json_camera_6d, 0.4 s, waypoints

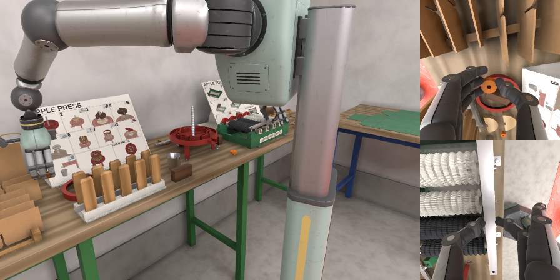R 308 -107 1417, 5 93 37, 72 22 -65, 14, tips 0 -17 144, 23 84 143, 0 15 146, -23 79 145. L -521 100 870, 1 94 33, -50 -28 82, 19, tips 0 18 145, 23 -13 145, 0 -19 147, -23 -17 146. Base. Camera 499, -1 -94 -34
{"right": {"position": [0.308, -0.107, 1.417], "rotation": [0.689, -0.296, 0.661, 0.723, 0.223, -0.654], "gripper": 0.014, "thumb": [0.000, -0.017, 0.144], "index": [0.023, 0.084, 0.143], "middle": [0.000, 0.015, 0.146], "ring": [-0.023, 0.079, 0.145]}, "left": {"position": [-0.521, 0.100, 0.870], "rotation": [-0.868, 0.172, -0.466, -0.496, -0.283, 0.821], "gripper": 0.019, "thumb": [0.000, 0.018, 0.145], "index": [0.023, -0.013, 0.145], "middle": [0.000, -0.019, 0.147], "ring": [-0.023, -0.017, 0.146]}, "base": [0.000, 0.000, 0.000]}

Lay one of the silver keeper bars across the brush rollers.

{"right": {"position": [0.308, -0.104, 1.418], "rotation": [0.690, -0.296, 0.661, 0.723, 0.222, -0.654], "gripper": 0.001, "thumb": [0.000, -0.003, 0.138], "index": [0.023, 0.089, 0.140], "middle": [0.000, -0.007, 0.136], "ring": [-0.023, 0.079, 0.145]}, "left": {"position": [-0.521, 0.100, 0.870], "rotation": [-0.868, 0.172, -0.465, -0.496, -0.283, 0.821], "gripper": 0.004, "thumb": [0.000, 0.009, 0.142], "index": [0.023, -0.013, 0.145], "middle": [0.000, -0.010, 0.144], "ring": [-0.023, -0.009, 0.143]}, "base": [0.000, 0.000, 0.000]}
